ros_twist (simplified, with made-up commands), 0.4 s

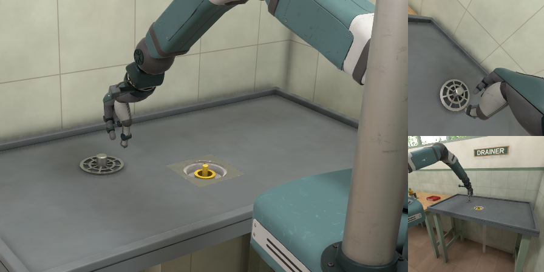R 763 160 918, 0 0 -100, 98 20 0, 18, tips 15 24 124, 15 70 125, 7 43 74. Base. Camera -514 584 1473, 83 -41 -38, -42 -90 4

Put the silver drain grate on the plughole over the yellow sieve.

twist: {linear: {x: 0.029, y: 0.068, z: -0.034}, angular: {x: -0.01, y: 0.00, z: 0.08}}
gripper: {position: 0.018}
thumb: {thumb_x: 0.000, thumb_y: 0.000, thumb_z: 0.000}
index: {index_x: 0.000, index_y: 0.000, index_z: 0.000}
middle: {middle_x: 0.000, middle_y: 0.000, middle_z: 0.000}
cmd_vel: {linear: {x: 0.000, y: 0.000}, angular: {z: 0.000}}
